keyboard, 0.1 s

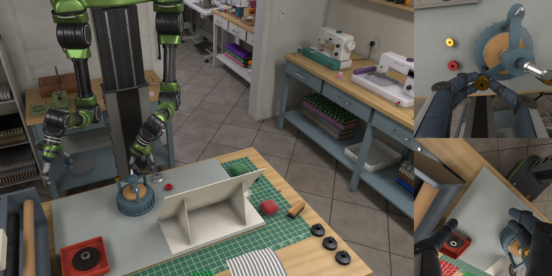R -610 900 1100, 0 100 1, 38 -1 93, 90, tips 0 -54 146, 12 53 146, -12 53 147. L -287 967 1210, 1 100 0, -97 1 -24, 15, tips 0 17 145, 12 -15 146, -12 -15 146. Base. Camera 1971, 0 55 83, 100 0 0

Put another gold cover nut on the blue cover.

L> e11 x15 index 0 -1 1 middle 0 -2 1
